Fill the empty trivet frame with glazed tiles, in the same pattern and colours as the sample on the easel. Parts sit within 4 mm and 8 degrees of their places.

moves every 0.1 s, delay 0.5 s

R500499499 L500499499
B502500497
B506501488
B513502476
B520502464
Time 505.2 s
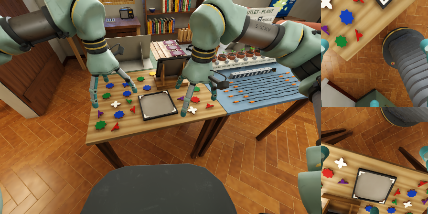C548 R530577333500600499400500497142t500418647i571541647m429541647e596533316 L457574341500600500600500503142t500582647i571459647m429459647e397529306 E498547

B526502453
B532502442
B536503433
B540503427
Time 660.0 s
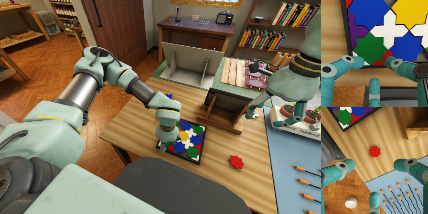C547 R579573311500600500599500514068t500458647i536521647m464521647e621508254 L504633320501600501599499511037t500526647i523487647m477487647e441548346 E523547

hold
hold
hold
B500500501
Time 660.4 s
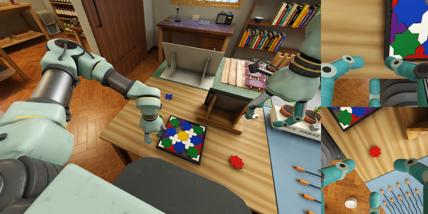C547 R579573311500600500599500514068t500458647i536521647m464521647e622508254 L489629326501600500599499511037t500526647i523487647m477487647e425543342 E523547

B500499505
B499497513
B498495524
B496493534
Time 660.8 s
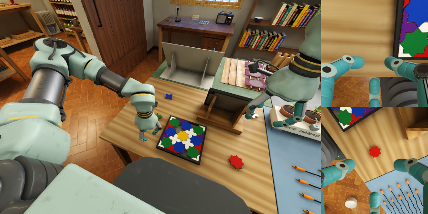C547 R579573311500600500599500514068t500458647i536521647m464521647e621508254 L487628327500600500599500511037t500526647i523487647m477487647e423543341 E523547

B496491544
B495490552
B495488561
B494486568
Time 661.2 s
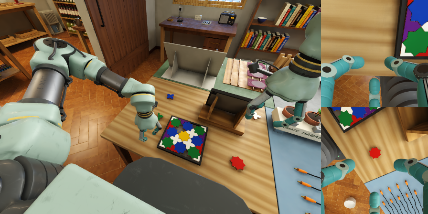C548 R579573311500600500599500514068t500458647i536521647m464521647e621508254 L487628327500600500599500511037t500526647i523487647m477487647e423543341 E523547

B494485574
B493484578
B493483582
B493482585
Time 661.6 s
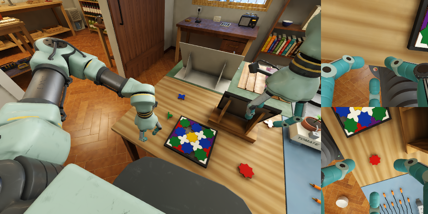C547 R579573311500600500599500514068t500458647i536521647m464521647e622508254 L487628327500600500599500511037t500526647i523487647m477487647e423543341 E523547

B493482587
L500499499 B493483586
B493483585
B493483582
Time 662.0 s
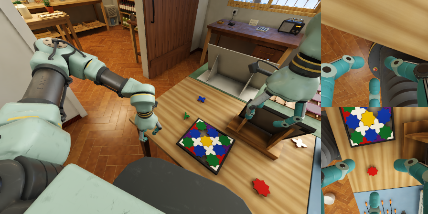C547 R579573311500600500599500514068t500458647i536521647m464521647e622508254 L487628327500600500599500511037t500526647i523487647m477487647e423543341 E523547

B493484579
B494485574
B494486568
B495488560
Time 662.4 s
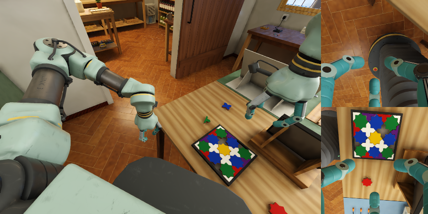C547 R579573311500600500599500514068t500458647i536521647m464521647e621508254 L487628327500600500599500511037t500526647i523487647m477487647e423543342 E523547

B495490552
B496491543
B497493534
B498495524
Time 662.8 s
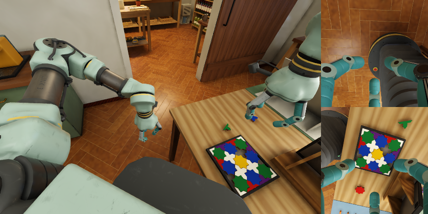C547 R579573311500600500599500514068t500458647i536521647m464521647e622508254 L487628327500600500599500511037t500526647i523487647m477487647e423543342 E523547

B499497514
hold
hold
hold
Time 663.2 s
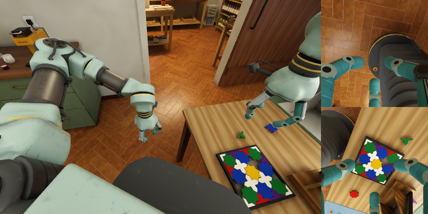C547 R579573311500600500599500514068t500458647i536521647m464521647e622508254 L487628327500600500599500511037t500526647i523487647m477487647e423543342 E523547

hold
hold
E494500
E472500
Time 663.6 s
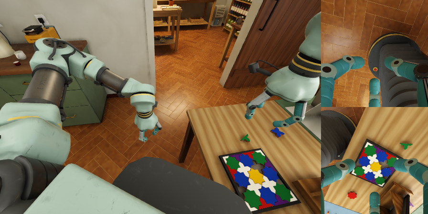C547 R579573311500600500599500514068t500458647i536521647m464521647e621508254 L487628327500600500599500511037t500526647i523487647m477487647e423543341 E523547

E439500
E405500
E383500
E379500
E395500
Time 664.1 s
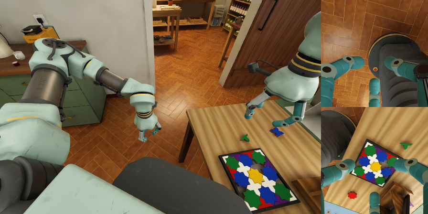C547 R577573313500600500599500516068t500458647i536521647m464521647e621508257 L484628327500600500599500514037t500526647i523487647m477487647e420543339 E521547

E427500
hold
hold
hold
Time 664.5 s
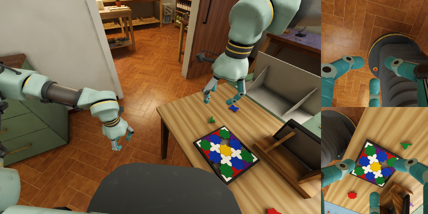C547 R537573337500600500584500555068t500458647i536521647m464521647e600508304 L447628311500600500585500553037t500526647i523487647m477487647e383543297 E497547

hold
hold
hold
R504499501500501500500t500502500i499499500m501499500
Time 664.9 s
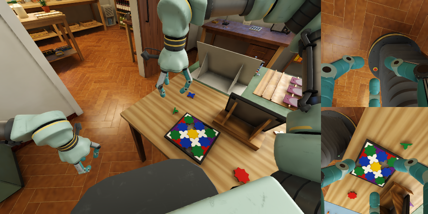C547 R510573342500600500567500574068t500458647i536521647m464521647e579508326 L428628296500600500569500572037t500526647i523487647m477487647e370543266 E483547

R510499504500502500500t500510500i491495500m509495500
R523500511500504500500t500512500i490494500m510494500
R538500519500507500500t500512500i490494500m510494500
R554502527500510500500t500502499i497498499m503498499
R567503532500513500500t500506499i493496498m507496498
R574506534500514500500t500501500i499500500m501500500
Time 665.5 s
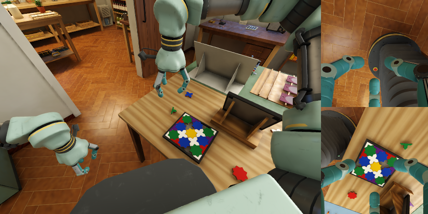C547 R510573343500600500568500574063t500461647i535520647m466520647e579508326 L428628295500600500569500573037t500526647i523487647m477487647e370543265 E483547

R577508534500515500500t500505499i495497499m504497499
R577511531500516499500t500501501i500500501m500500501
R577513529500516499500t500502500i498499500m502499500
R577516525501517499500t500500501i500500501m500500501
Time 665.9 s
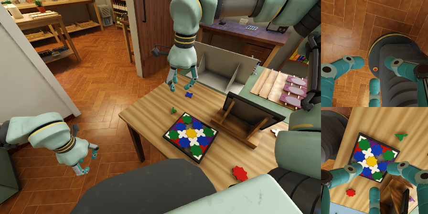C547 R524574350499600500574501567043t500470646i526515646m474515646e590511323 L428628295500600500569500573037t500526647i523487647m477487647e370543265 E483547

R578519522501517499500t500502499i496498499m503498499
R578523518501518499500t500499500i500500501m500500501e532528483
R578526515500518499500e529530484
R577530511500518499500i502501501e528535484
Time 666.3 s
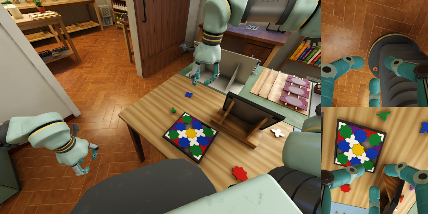C547 R549577361499600499585501553037t500474646i523513646m477513646e604517317 L428628295500600500569500573037t500526647i523487647m477487647e370543265 E483547

R576533507500517499500
R574537502500517499500
R573540499500516499500
R570543495501516500500
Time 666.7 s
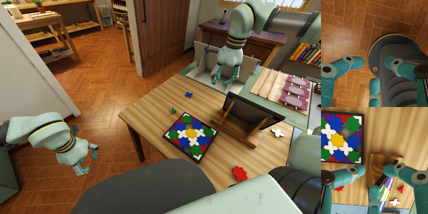C547 R574584368499600500593501536035t500474646i522513647m478513647e615525310 L428628295500600500569500573037t500526647i523487647m477487647e370543265 E483547

R568546491501515499500
R566549487501515499500
R564551484500514499500
R562555480500513500500
